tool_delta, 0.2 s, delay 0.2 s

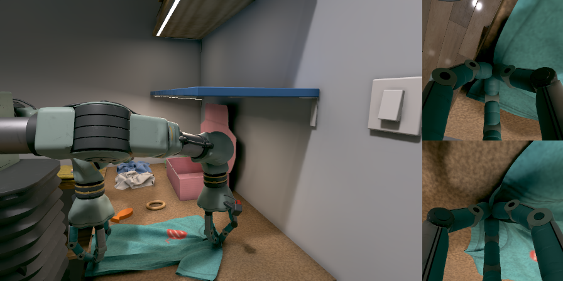R 18 370 637, 3 100 3, -100 4 -2, 2, tips 0 -10 144, 7 3 143, -8 3 143. L -265 369 550, 0 100 -2, 26 2 97, 0, tips 0 7 143, 7 -4 143, -6 -5 143. Base. Camera 385, 0 17 99, 100 -1 0

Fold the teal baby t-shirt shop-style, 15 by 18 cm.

R514495474516486500510t500517490i478488483m523488483 L495488475508495500511t500484490i479512484m521513483 B500500500
